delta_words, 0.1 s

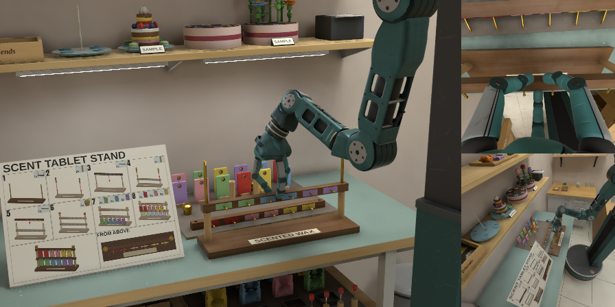R 107 535 1472, 6 100 -5, 98 -6 -20, 24, tips 0 -17 152, 16 9 152, -22 13 154. Base. Camera 667, -1 28 96, 100 3 0

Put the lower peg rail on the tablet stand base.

R down 2 near 1 tipaway 0 close 15t499503499i496502499m512492495 B500500500
